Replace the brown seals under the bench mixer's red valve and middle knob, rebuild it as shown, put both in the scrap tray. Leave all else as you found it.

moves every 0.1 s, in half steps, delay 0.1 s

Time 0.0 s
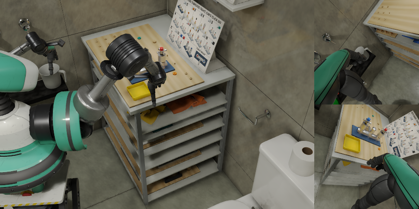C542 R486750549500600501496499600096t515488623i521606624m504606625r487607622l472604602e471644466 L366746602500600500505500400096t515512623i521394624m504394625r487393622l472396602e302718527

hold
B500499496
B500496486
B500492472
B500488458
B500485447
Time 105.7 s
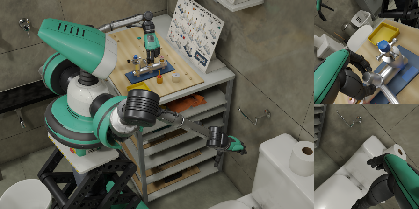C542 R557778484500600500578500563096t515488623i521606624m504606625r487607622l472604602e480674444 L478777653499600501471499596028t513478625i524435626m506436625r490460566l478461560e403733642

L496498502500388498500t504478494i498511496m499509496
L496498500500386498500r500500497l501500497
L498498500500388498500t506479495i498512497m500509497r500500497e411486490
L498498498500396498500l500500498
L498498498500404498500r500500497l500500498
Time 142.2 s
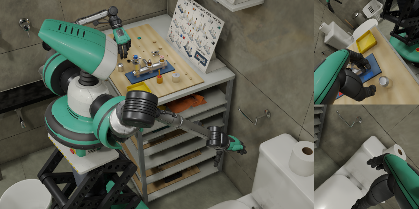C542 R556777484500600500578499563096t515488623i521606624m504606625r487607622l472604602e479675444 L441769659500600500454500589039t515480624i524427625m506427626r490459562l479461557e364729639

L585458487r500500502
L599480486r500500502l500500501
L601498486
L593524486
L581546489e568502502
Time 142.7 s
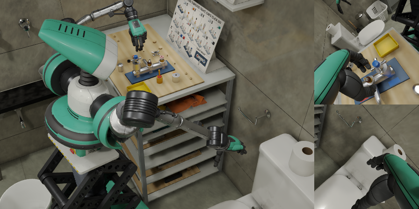C542 R556777484500600500578499563096t515488623i521606624m504606625r487607622l472604602e479675444 L464758656499600500454500589039t515480624i524427625m506427626r490459565l478461559e384724643

L558566492
L532578496
L512572499
L502552500
L498526500
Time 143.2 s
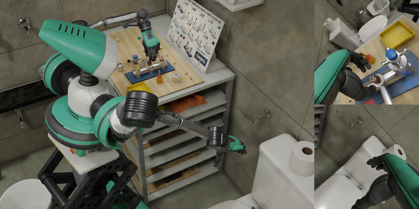C542 R556778484500600500578500563096t515488623i521606624m504606625r487607622l472604602e479675444 L477775654499600500454500589039t515480624i524427625m506427626r490459565l478461559e395728643

L498508500
hold
hold
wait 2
L498498500t500496501i500505500m500506500
L496498500
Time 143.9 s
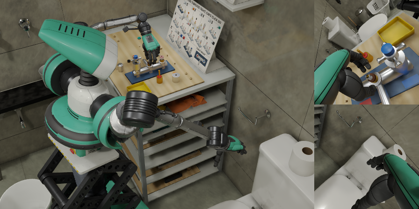C542 R556777484500600500578499563096t515488623i521606624m504606625r487607622l472604602e479675444 L477778654499600500454500589038t515480624i524427625m506427626r490459565l478461559e395730643

Lt500495500i500506500m500506500
Lt500494500i500506500m500506500
Lt500494500i500506500m500506500
Lt500495500i500506500m500506500
Lt500495500i500506500m500506500
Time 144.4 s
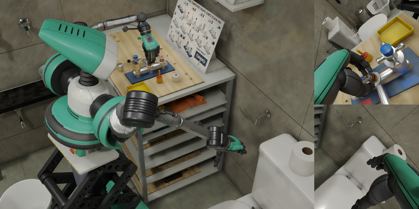C542 R556777484500600500578499563096t515488623i521606624m504606625r487607622l472604602e479675444 L477778654499600500454500589019t515471625i524437626m506437626r490459565l478461559e394730643

Lt500494500i500506500m500506500
Lt500494500i500506500m500506500
Lt500494500i500506500m500501499
L498500502i500506500
Lt500495498i499502499m500505498
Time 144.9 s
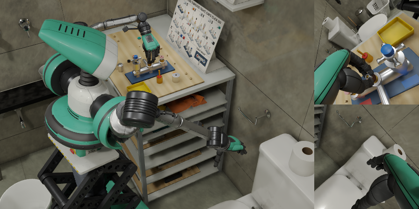C542 R556778484500600500578499563096t515488623i521606624m504606625r487607622l472604602e479675444 L477778654499600500454500589007t515465625i524445626m507441626r490459565l478461559e394730643

Lt501492497i498503498m499509497r500500497l501499498
Lt501492497m499509497
Lt501491497i499504498r500500497l501499497
Lt501490497i499505498r500500497
L500494502t501489496m500509496l500500498
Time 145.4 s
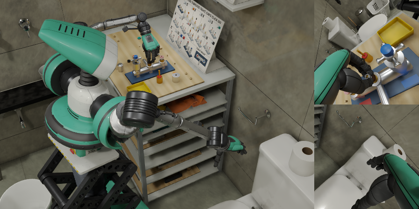C542 R556777484500600500578499563096t515488623i521606624m504606625r487607622l472604602e479675444 L477778654500600500454500589005t515463624i524445626m506441627r490459562l479460556e394730643

L500486502r500500497l500500498
L500470500l500500498
L498454500r500499497l500499498e498480498
L486442505t500494498i499504498m500505498l500499498e494472498
L471432514l500499498
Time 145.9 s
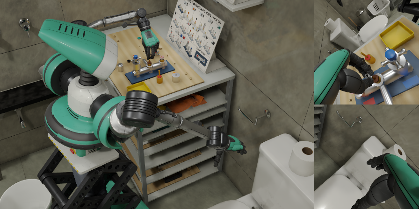C542 R556777484500600500578499563096t515488623i521606624m504606625r487607622l472604602e479675444 L476771654500600500454500589003t516462624i524445626m507443626r490459558l479459553e394727643

L448438525r499499499
L428456533t500492498r499499499
L418494537
L420530537t500491497m499506497r500499499
L436564530t500492497m499505498
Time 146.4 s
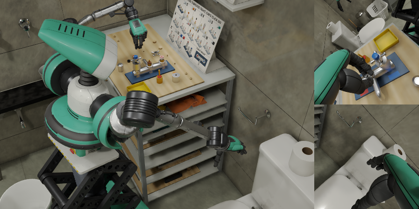C542 R556777484500600500578499563096t515488623i521606624m504606625r487607622l472604602e479675443 L459762662500600500454500589004t515463624i524446625m507443626r490458557l478459551e384724643

L451584523e464520496
L463594518t499493498
L471592514
L481582509
L488566505
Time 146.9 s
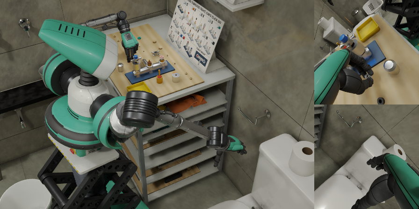C542 R556777484500600500578499563096t515488623i521606624m504606625r487607622l472604602e479675444 L448785668499600500454500589004t515463624i524446625m506443626r490457556l478459551e375731642

L496550502
L498536500
L500518500
hold
L500500500
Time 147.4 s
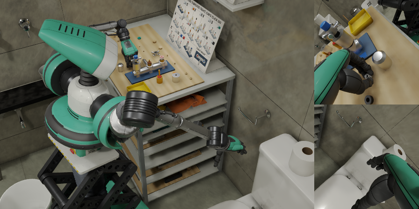C542 R556777484500600500578499563096t515488623i521606624m504606625r487607622l472604602e479675444 L447795668499600500454500589004t515463624i524446625m506443626r490457556l478459551e375735642

hold
Lt500494498i499502499m500503498
Lt500498500i500501500m500501500
Lt500501500i500499500m500499500
Lt500501500i500499500m500498500
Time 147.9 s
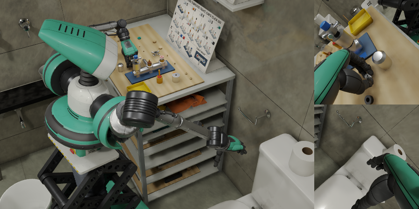C542 R556777484500600500578499563096t515488623i521606624m504606625r487607622l472604602e479675444 L447795668499600500454500589005t515464624i524445625m506443626r490457556l478459551e375735642

L500496500t500502500i500498500m500497500
L500476500t500502500i500498500m500497500
L502452500t500505500i500494500m500494500r500501501l500501501
L504438498t500503500r500500503l500501504e502478502
L510432497t500502500i500496500m500497500r500501504l500501503
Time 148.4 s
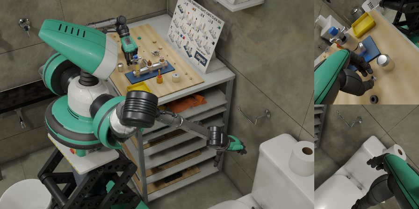C542 R556777484500600500578499563096t515488623i521606624m504606625r487607622l472604602e479675444 L447788668499600500454500589015t515468624i524440625m506437626r490458557l478459552e374733642

L520422497t500501500i500498500r500503504l501501506
L526416496m500501499r500502504l501501504
L528416496r500502503l501501504
L526422496r500500502l500500502
L520438497r500500502e524472500
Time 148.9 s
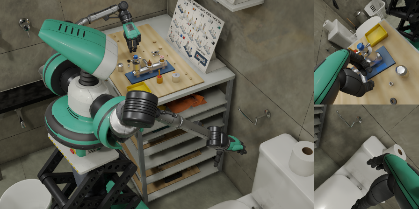C542 R556777484500600500578499563096t515488623i521606624m504606625r487607622l472604602e479675444 L453767667500600500454500589018t515470624i524437625m506437625r490460563l479461559e379727643

L514456499r500500502e518478499
L508476499r500500502
hold
hold
hold
hold
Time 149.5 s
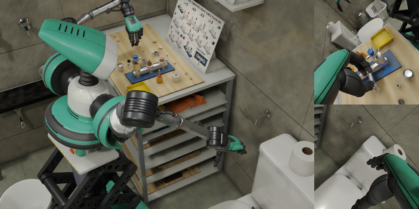C542 R556777484500600500578499563096t515488623i521606624m504606625r487607622l472604602e479675444 L456759667499600500454500589018t515470624i524437625m506437625r490460566l478461560e383723643

hold
L498500500
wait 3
Lt500501500i500498501
Lt500510502i499487503m500506496
Lt500525502i497472502m499518477
Lt500535499i494466498m499517462
Lt500531497i494473496m500509461
Li494485496m501503478
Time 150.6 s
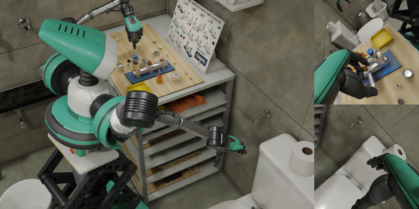C542 R556777484500600500578499563096t515488623i521606624m504606625r487607622l472604602e479675444 L456759667499600500454500589047t515493626i521409627m505455600r490460566l478461560e383724643

hold
Lm501500495
hold
hold
L524510496500492500500t500490501i500505501
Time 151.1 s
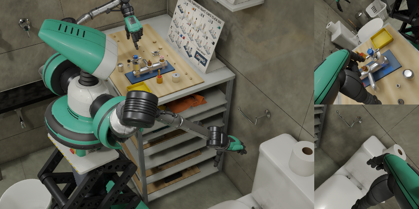C542 R556777484500600500578499563096t515488623i521606624m504606625r487607622l472604602e479675444 L456759667499600500454500589071t515512623i515396624m506456575r490460566l478461560e383724643

L550520493500484500500t500485501i500511501
L572528491500478500500t500486498i500512500
L582532491500474500500t500489492i500508498
L585532489500472500500t501488485i500508490
L585532489502472498500t501490486i501511483
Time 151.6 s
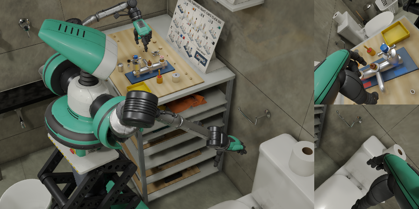C542 R556777484500600500578499563096t515488623i521606624m504606625r487607622l472604602e479675444 L470765665499600500441500581046t515494621i515410625m506456574r490460566l478461560e390725643

L586532491502472498500t501490490i501510485e544502495
L582534491502472498500t501490496i501510492
L566542492502478498500t500496498i499499501
L544550495500486498500t500495499i500501499m500500499r500499499l501500499
L522548499500492498500t500499500i501505499m499500500r500499500l501500500
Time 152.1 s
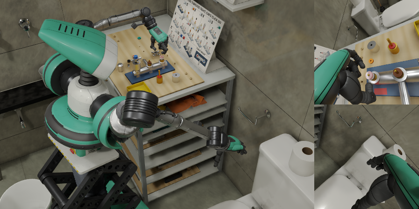C542 R556777484500600500578499563096t515488623i521606624m504606625r487607622l472604602e479675444 L491774663499600500423499564022t516478606i516425609m506456574r490460566l478461560e402727642

L506540500
L498522498t501500500r500500501
L498506500i500501499m501500500r500501500
Li500501500
L500500500i500502500
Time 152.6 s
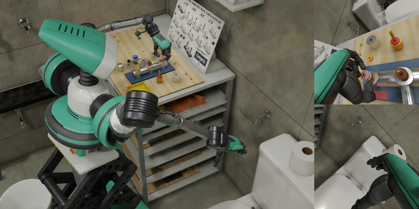C542 R556777484500600500578499563096t515488623i521606624m504606625r487607622l472604602e479675444 L494783663499600500421500561018t517476606i517430607m506456574r490460566l479461560e404731642

Lt500497499i501504499m500500498r500499498l500500498
Lt500499500i500499500m499500500r500499500l499500500
Lt500498501i500502501m500500501r500500501l500500501
L500498500t500496501i500504501m500500501l500500501
L502496500
Lt500496500i500505500
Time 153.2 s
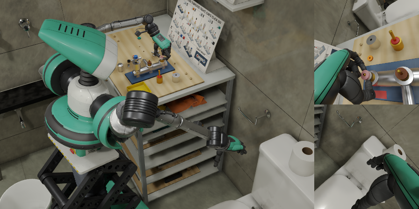C542 R556777484500600500578499563096t515488623i521606624m504606625r487607622l472604602e479675443 L494783663500600500421500561012t517472607i517435608m506456574r490460566l479461560e404731642

Li500505500
Li501505500
Lt500499498i500503498m500500499r500500499l500500499
Lt501494497i501506496m500500497r500500497l500500497
Lt501490495i502509494m500500497l501500497
